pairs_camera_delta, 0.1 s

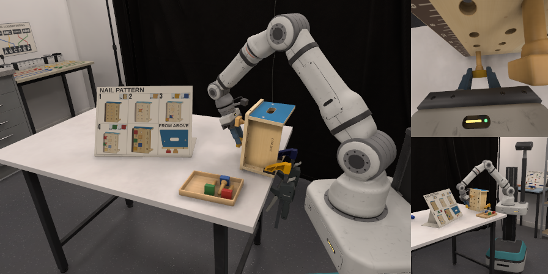R 143 10 1160, 41 89 21, -45 40 -80, 32. Base. Camera 570, -4 -90 -43

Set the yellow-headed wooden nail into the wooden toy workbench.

position x=+4 y=+1 z=-2 rotation rx=-0.2 ry=+0.2 rz=-0.3 grip=-10 | base forward=+0 left=+0 turn_left=+0.0
